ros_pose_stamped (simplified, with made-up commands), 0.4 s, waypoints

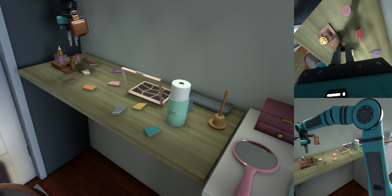R 635 345 123, 0 -1 -100, 96 -26 0, 14. Camera 176 -579 409, 64 58 -50, 70 -71 7
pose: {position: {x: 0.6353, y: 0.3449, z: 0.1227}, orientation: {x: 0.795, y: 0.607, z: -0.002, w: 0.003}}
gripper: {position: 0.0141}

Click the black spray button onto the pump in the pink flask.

pose: {position: {x: 0.5834, y: 0.3879, z: 0.1355}, orientation: {x: 0.794, y: 0.607, z: -0.003, w: -0.001}}
gripper: {position: 0.0003}
